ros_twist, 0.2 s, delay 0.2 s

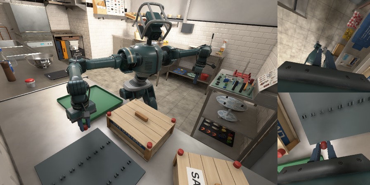R 355 -602 86, 1 0 -100, 25 -97 1, 21. L 380 202 166, 0 0 -100, 44 -90 0, 14. Base. Camera 827 -663 543, -69 52 -51, 57 82 8

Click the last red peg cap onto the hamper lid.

right_twist: {linear: {x: -0.048, y: 0.203, z: 0.069}, angular: {x: 0.00, y: 0.00, z: 0.00}}
right_gripper: {position: 0.000}
left_twist: {linear: {x: 0.000, y: 0.000, z: 0.000}, angular: {x: 0.00, y: 0.00, z: 0.00}}
left_gripper: {position: 0.014}
cmd_vel: {linear: {x: 0.000, y: 0.000}, angular: {z: 0.00}}
